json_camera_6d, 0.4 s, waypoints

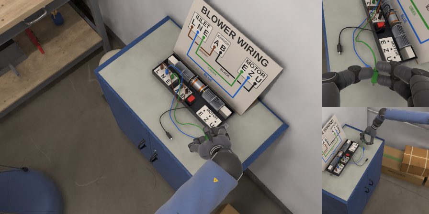R 169 111 1123, -7 -20 98, 92 -39 -1, 4, tips 0 -15 158, 15 9 160, -15 13 160. Base. Camera 1184, 0 -36 -93
{"arm": {"position": [0.169, 0.111, 1.123], "rotation": [-0.383, -0.899, -0.213, 0.921, -0.389, -0.010], "gripper": 0.004, "thumb": [0.000, -0.015, 0.158], "index": [0.015, 0.009, 0.160], "middle": [-0.015, 0.013, 0.160]}, "base": [0.000, 0.000, 0.000]}

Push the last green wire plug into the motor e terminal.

{"arm": {"position": [0.169, 0.067, 1.118], "rotation": [-0.150, -0.849, -0.506, 0.985, -0.084, -0.151], "gripper": 0.000, "thumb": [0.000, -0.006, 0.153], "index": [0.015, 0.002, 0.156], "middle": [-0.015, 0.005, 0.156]}, "base": [0.000, 0.000, 0.000]}
